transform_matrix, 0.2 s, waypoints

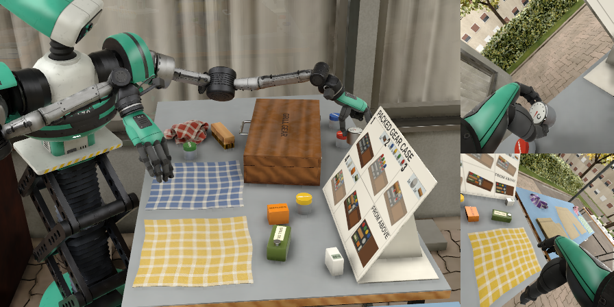R 483 7 1044, 0 0 -100, 100 0 0, 96, tips 15 -12 123, 21 106 124, 4 106 125, -13 107 122, -28 104 102. L 548 704 931, 5 6 -100, -70 -71 -8, 45, tips 15 -14 124, 24 -73 125, 6 -74 125, -10 -43 56, -22 -42 51. Base. Camera 1546 -617 1702, -69 56 -46, 64 77 -3
right matrix: 0.000 1.000 -0.001 0.483 1.000 0.000 0.000 0.007 0.000 -0.001 -1.000 1.044; gripper: 0.096; thumb: 0.015 -0.012 0.123; index: 0.021 0.106 0.124; middle: 0.004 0.106 0.125; ring: -0.013 0.107 0.122; little: -0.028 0.104 0.102
left matrix: 0.713 -0.699 0.054 0.548 -0.701 -0.711 0.060 0.704 -0.004 -0.081 -0.997 0.931; gripper: 0.045; thumb: 0.015 -0.014 0.124; index: 0.024 -0.073 0.125; middle: 0.006 -0.074 0.125; ring: -0.010 -0.043 0.056; little: -0.022 -0.042 0.051
base: 0.000 0.000 0.000

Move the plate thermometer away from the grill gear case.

right matrix: 0.000 1.000 -0.001 0.483 1.000 0.000 0.000 0.006 0.000 -0.001 -1.000 1.045
left matrix: 0.719 -0.693 0.052 0.527 -0.695 -0.716 0.060 0.699 -0.004 -0.079 -0.997 0.966; gripper: 0.030; thumb: 0.016 -0.031 0.122; index: 0.023 -0.063 0.123; middle: 0.006 -0.065 0.123; ring: -0.010 -0.044 0.056
base: 0.000 0.000 -0.001
